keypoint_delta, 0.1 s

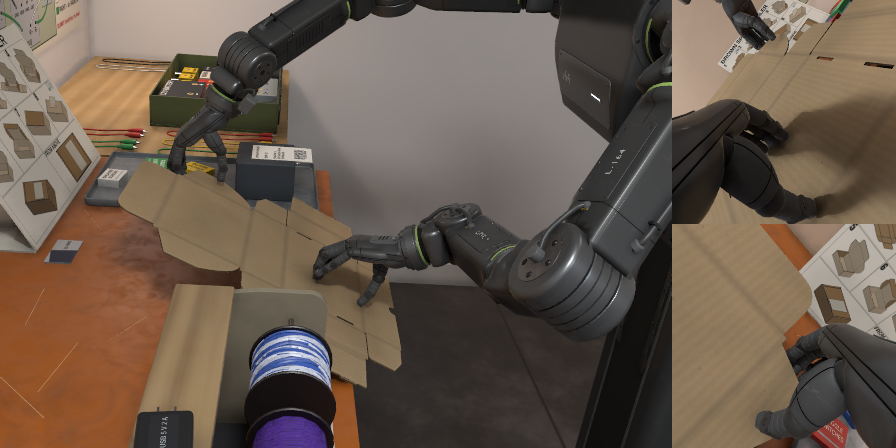R -177 451 1112, 17 98 2, -98 17 -13, 44, tips 13 11 104, 18 67 105, 3 67 105, -10 68 102, -23 70 92. L 57 547 966, -44 90 -1, 85 42 -31, 61, tips 12 -3 104, 17 -76 106, 3 -77 105, -11 -78 102, -23 -77 91. Base. Camera 563, 4 42 91, 100 -9 0

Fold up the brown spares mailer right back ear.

R511507499504499501496500500t500500500i500500499m500500500r500500500l500500500 L498503498504502499496498502t501501500i500500500m500500500r500500500l500499499 B500500500
